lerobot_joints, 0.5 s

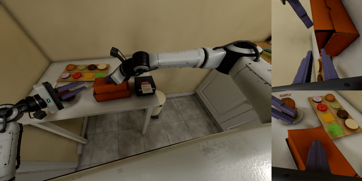R joints 85 31 -94 106 -124 40 38, 540 57 992, 47 60 -64, 79 -61 0, 0. L joints 5 28 8 109 -96 63 -124, 526 192 986, 60 -75 -27, -38 4 -93, 22. Torso joints 391. Base. Head -13 52. Camera 143 -17 1353, 61 -14 -78, -22 -97 0
{"right_j1.pos": 85.0, "right_j2.pos": 30.8, "right_j3.pos": -94.5, "right_j4.pos": 106.0, "right_j5.pos": -124.4, "right_j6.pos": 40.3, "right_j7.pos": 37.8, "right_grip.pos": 0, "left_j1.pos": 4.7, "left_j2.pos": 28.1, "left_j3.pos": 7.5, "left_j4.pos": 109.2, "left_j5.pos": -95.6, "left_j6.pos": 62.5, "left_j7.pos": -124.2, "left_grip.pos": 18, "t1.pos": 390.8, "forward.pos": 0.0, "left.pos": 0.0, "turn_left.pos": 0.0, "pan.pos": -12.9, "tilt.pos": 51.6}

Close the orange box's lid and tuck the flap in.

{"right_j1.pos": 80.0, "right_j2.pos": 30.2, "right_j3.pos": -94.9, "right_j4.pos": 106.4, "right_j5.pos": -131.4, "right_j6.pos": 39.7, "right_j7.pos": 40.4, "right_grip.pos": 0, "left_j1.pos": 15.6, "left_j2.pos": 31.5, "left_j3.pos": 0.8, "left_j4.pos": 107.0, "left_j5.pos": -101.2, "left_j6.pos": 69.3, "left_j7.pos": -97.9, "left_grip.pos": 10, "t1.pos": 390.5, "forward.pos": -0.2, "left.pos": 0.0, "turn_left.pos": 0.0, "pan.pos": -12.8, "tilt.pos": 51.7}
